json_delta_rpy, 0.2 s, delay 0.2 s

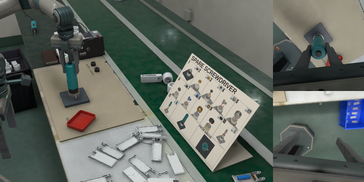R 409 -309 236, 0 0 -100, 0 -100 0, 128. L 597 196 168, 1 0 -100, 96 -27 1, 47. Base. Camera 651 -1083 897, 16 81 -56, 98 -19 0

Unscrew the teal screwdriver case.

{"left": {"position": {"x": -0.2, "y": 0.3, "z": 0.1}, "rotation": {"roll": 0.0, "pitch": 0.0, "yaw": -0.2}, "grip": 0.45}}
